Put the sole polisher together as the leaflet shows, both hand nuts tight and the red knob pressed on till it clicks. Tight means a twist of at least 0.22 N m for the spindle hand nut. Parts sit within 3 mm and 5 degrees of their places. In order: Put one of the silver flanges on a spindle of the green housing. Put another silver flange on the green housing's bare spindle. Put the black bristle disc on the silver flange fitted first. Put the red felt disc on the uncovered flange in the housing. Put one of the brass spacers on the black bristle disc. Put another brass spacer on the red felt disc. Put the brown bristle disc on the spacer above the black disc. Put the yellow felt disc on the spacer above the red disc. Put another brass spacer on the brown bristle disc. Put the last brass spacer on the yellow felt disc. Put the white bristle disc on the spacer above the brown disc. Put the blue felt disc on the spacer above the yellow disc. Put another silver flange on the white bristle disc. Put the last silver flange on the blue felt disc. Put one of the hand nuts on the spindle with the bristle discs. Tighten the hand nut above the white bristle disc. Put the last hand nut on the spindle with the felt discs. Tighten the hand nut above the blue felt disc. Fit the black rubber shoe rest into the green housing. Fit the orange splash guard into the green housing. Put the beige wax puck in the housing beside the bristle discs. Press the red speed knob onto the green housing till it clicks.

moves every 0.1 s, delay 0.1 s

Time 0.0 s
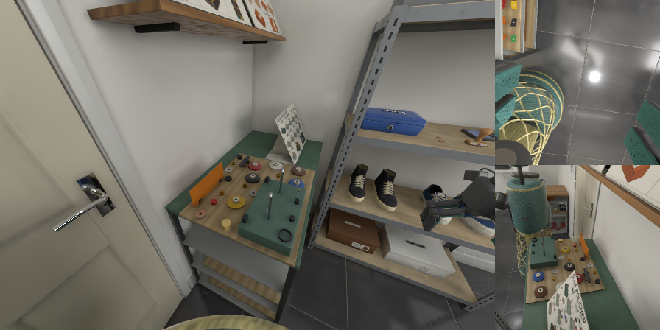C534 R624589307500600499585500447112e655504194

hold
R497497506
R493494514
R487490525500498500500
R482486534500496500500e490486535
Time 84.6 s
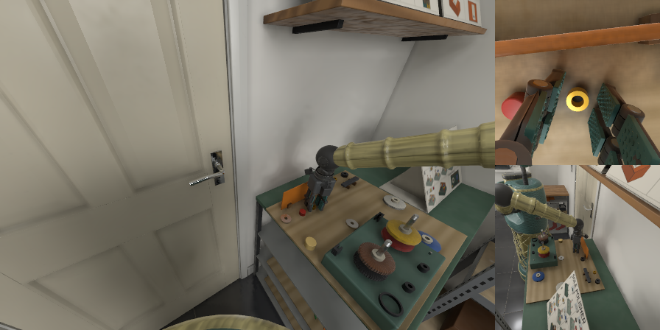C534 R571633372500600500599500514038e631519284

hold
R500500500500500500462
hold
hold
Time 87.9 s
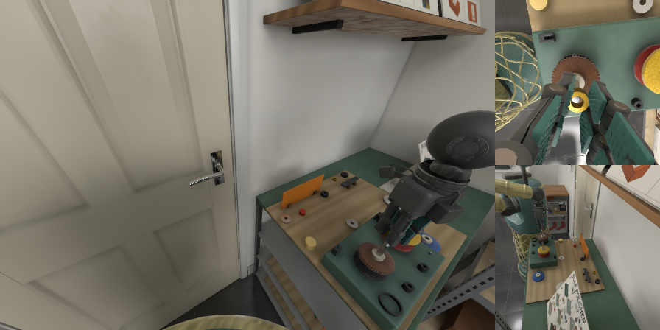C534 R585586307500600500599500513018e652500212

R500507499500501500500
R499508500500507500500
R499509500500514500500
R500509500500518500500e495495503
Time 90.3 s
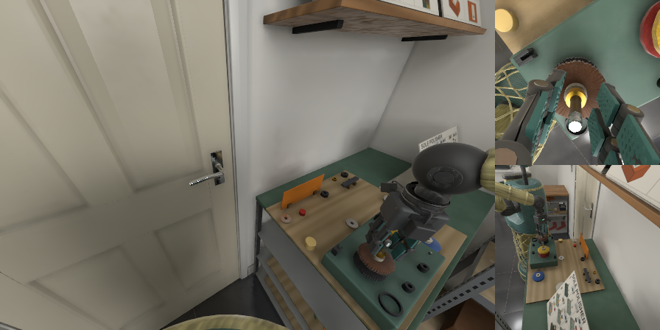C534 R586597309500600500596500471037e649496216

R512499547500496500500e497504535
R513504551500494500500e497507539
R513508551500493500500e497511541
R513510550501493499500e498513540
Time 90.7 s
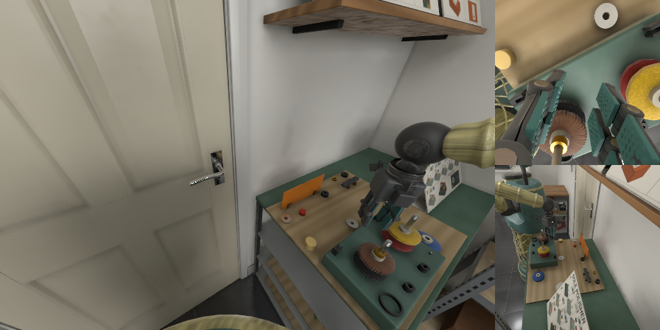C534 R591597329499600499597500477037e647498229

R513512550501493499500e498514539
R512513550501493500500e496515539
R512514550501492500500e495517538
R513514550501492499500e495518538
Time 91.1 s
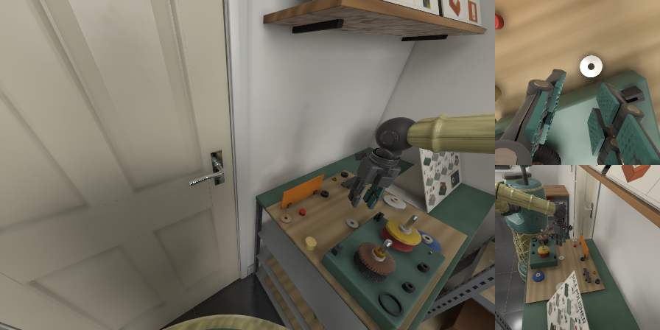C534 R597602351499600499599500488037e646504247

R513515549501493499500e495520537
R513516549501493499500e493521537
R513516549501492500500e491522537
R513516550502492500500e491524536
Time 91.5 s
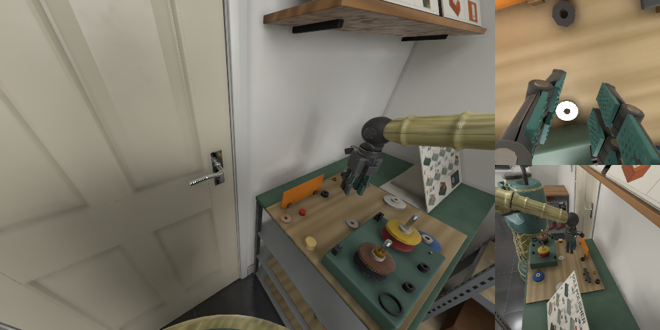C534 R602609373500600499600500500037e643513264

R512517549502493499500e490526536
R512518549501493499500e487527537
R513519548501492499500e485528537
R513519549501492499500e483531537
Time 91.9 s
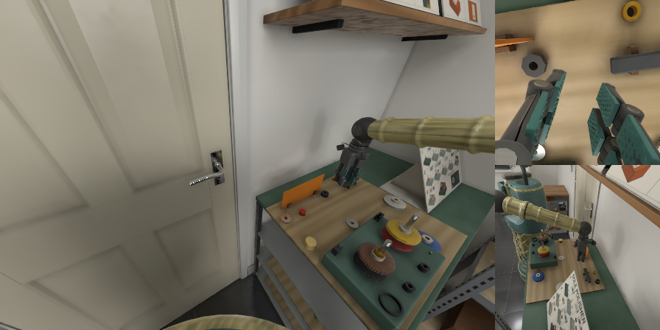C534 R608616395500600499599501511037e638525281

R512520548501493500500e481533537
R511520546501494500500e479533535
R509517536502496499500e482527528
R507512525e486518519
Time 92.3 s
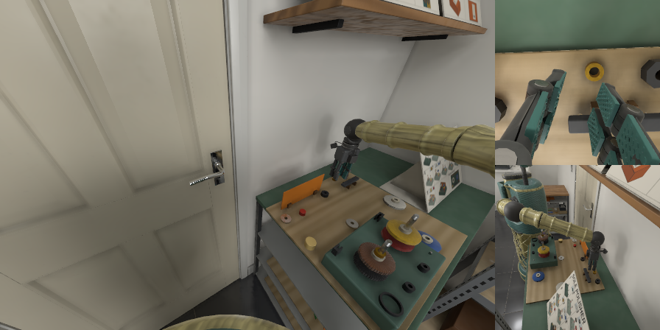C534 R613625415499600499598501521037e629539297

R504506513e493510510
R501501504501500499500
R500500500
hold
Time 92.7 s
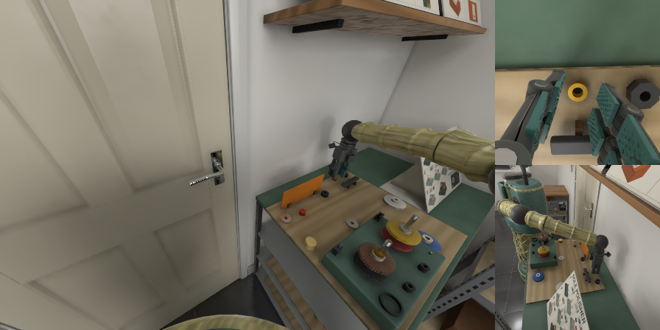C534 R614627420500600500598500522037e625545303

R500502500
R500510500
R500517500
R500515500
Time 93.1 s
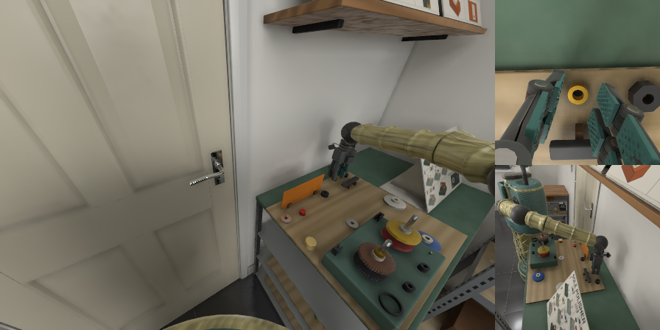C534 R614630420500600500598500522037e626545303

R500507500
R500501500
hold
R500500500500500500463
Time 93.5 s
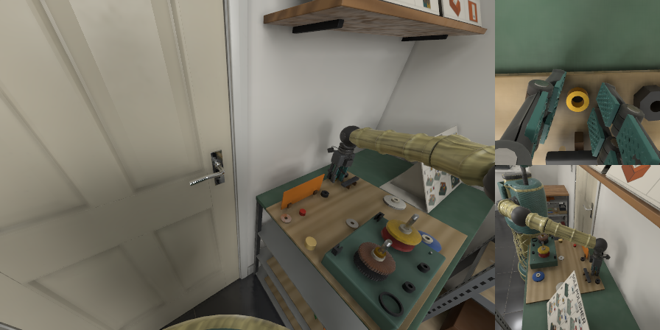C534 R614633420500600500598500522037e626547304

hold
hold
hold
hold
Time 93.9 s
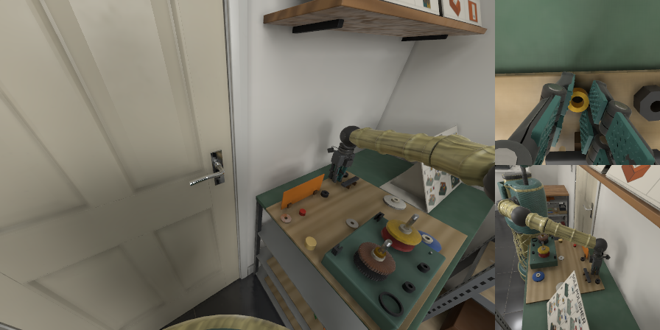C534 R614633420500600500598500522019e626547304

hold
R499486499
R499472496
R500460485e509476484
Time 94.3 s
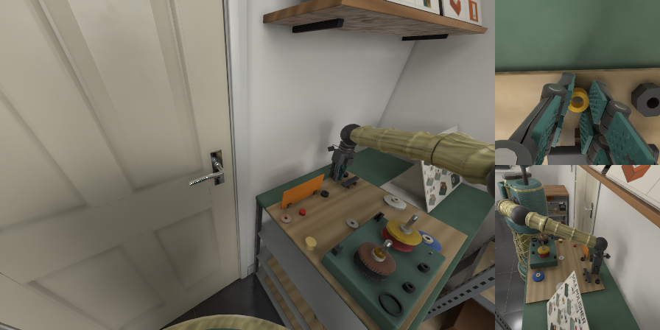C534 R614629420500600500598500522018e625546303

R500457474e516470474
R502458465e520466467
R501462460e521468463
R500467456e521470460
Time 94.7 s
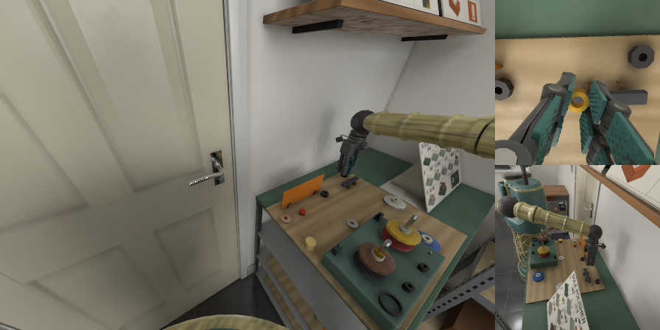C534 R615611408501600501598499522018e632533292

R501470453e521472458
R501472451e520475457
R501475450e519478456
R501478449e518480455
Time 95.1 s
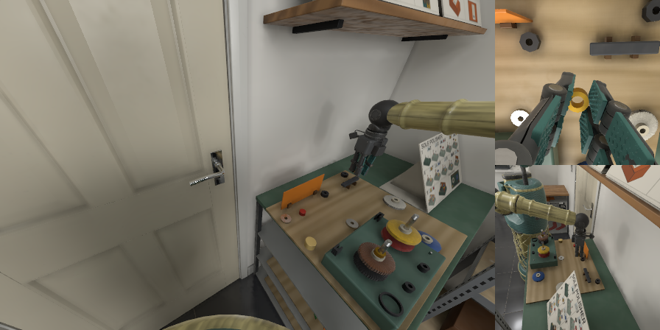C534 R615598387501600501598499522018e641520274

R501480448e517483454
R501482447e517486453
R501483447e516488452
R501484446e515490451
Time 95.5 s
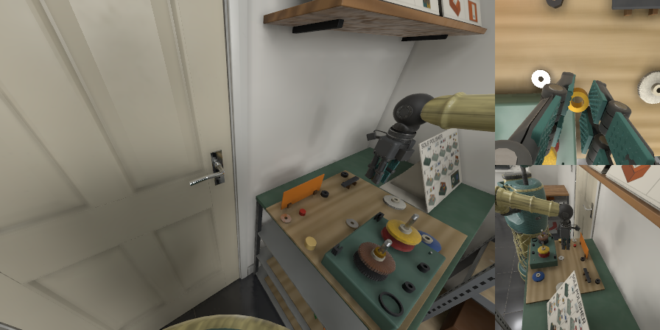C534 R616590364500600501598499522018e649512253

R501487446e514494451
R501490446e513497450
R501493447e512500452
R501498457
